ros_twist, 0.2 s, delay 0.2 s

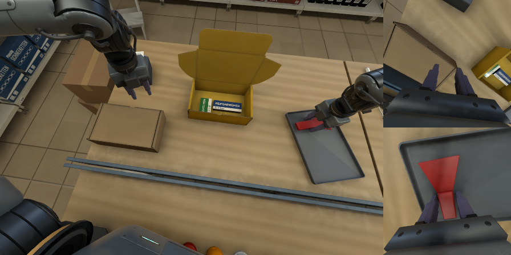R 615 -374 881, 0 0 -100, -86 -52 0, 45. L 429 279 1040, -1 -1 -100, 64 -77 0, 40. Base. Camera 212 19 1465, 34 12 -93, 34 -94 0

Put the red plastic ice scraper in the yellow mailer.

right_twist: {linear: {x: 0.000, y: 0.000, z: 0.000}, angular: {x: 0.00, y: 0.00, z: 0.00}}
right_gripper: {position: 0.040}
left_twist: {linear: {x: 0.000, y: 0.000, z: 0.000}, angular: {x: 0.00, y: 0.00, z: 0.00}}
left_gripper: {position: 0.040}
cmd_vel: {linear: {x: 0.000, y: 0.000}, angular: {z: 0.00}}
